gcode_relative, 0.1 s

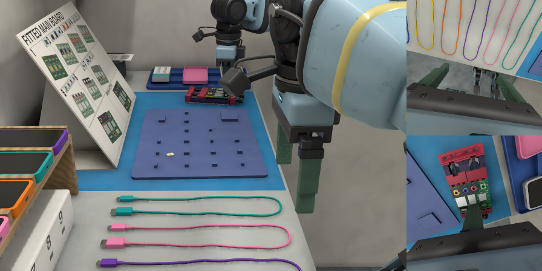R 428 -444 40, -1 -1 -100, -21 -98 1, 0. L 404 226 142, 0 0 -100, 0 -100 0, 110. Base. Camera 537 722 426, -3 -91 -41, -100 4 0

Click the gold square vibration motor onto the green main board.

T1 G91 G1 X-0.2 Y0.0 Z-2.1
